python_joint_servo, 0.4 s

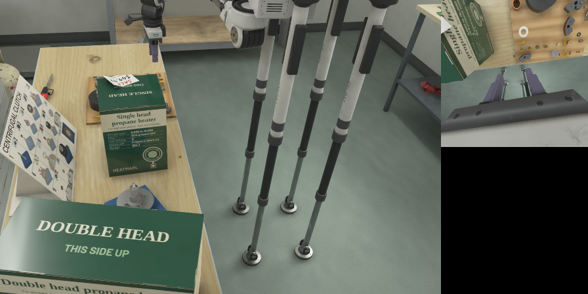R joints 74 101 -74 131 -72 94 49, 581 -38 300, 1 0 -100, 19 -98 0, 46. Torso joints 676. Base. Camera 556 1378 1035, -14 -76 -64, -99 13 6
arm.servo_j([1.292, 1.763, -1.294, 2.291, -1.251, 1.645, 0.847])
arm.gripper.move(0.046)
torso.move(0.676)
base.move(0.000, 0.000, 0.000)

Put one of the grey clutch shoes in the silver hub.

arm.servo_j([1.386, 1.635, -1.552, 2.381, -1.519, 1.538, 0.723])
torso.move(0.678)
